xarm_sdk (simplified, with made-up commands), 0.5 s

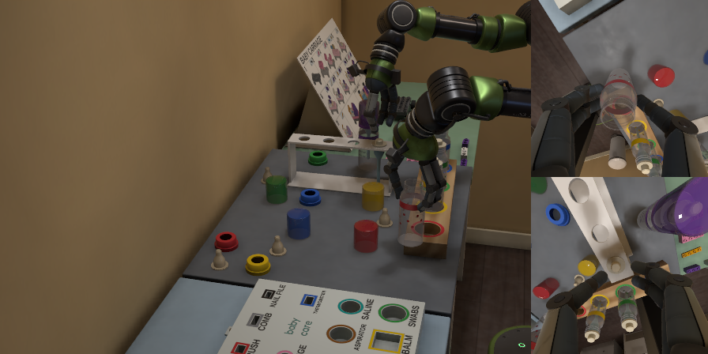R 536 38 167, -1 0 -100, -31 -95 1, 32, tips 0 -25 146, 12 24 147, -12 24 147. L 419 353 152, 0 1 -100, 87 -50 -1, 42, tips 0 30 145, 12 -29 147, -12 -29 146. Base. Camera 280 1614 831, 29 -85 -45, -95 -30 -5
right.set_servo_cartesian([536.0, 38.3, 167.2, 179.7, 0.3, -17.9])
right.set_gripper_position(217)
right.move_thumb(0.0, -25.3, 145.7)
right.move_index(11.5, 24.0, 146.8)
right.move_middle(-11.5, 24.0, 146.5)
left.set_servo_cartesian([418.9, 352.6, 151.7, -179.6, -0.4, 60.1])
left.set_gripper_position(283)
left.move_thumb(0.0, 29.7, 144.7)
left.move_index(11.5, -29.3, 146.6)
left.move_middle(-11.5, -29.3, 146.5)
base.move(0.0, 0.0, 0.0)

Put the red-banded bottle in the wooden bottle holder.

right.set_servo_cartesian([538.7, 37.4, 158.5, 180.1, -0.1, -18.0])
right.set_gripper_position(219)
right.move_thumb(0.0, -26.1, 145.9)
right.move_index(11.5, 24.1, 146.7)
right.move_middle(-11.5, 24.3, 146.5)
left.set_servo_cartesian([396.2, 260.3, 153.0, -180.0, 0.0, 60.1])
left.set_gripper_position(184)
left.move_thumb(0.0, 20.5, 142.5)
left.move_index(11.5, -20.4, 144.7)
left.move_middle(-11.5, -20.4, 144.5)
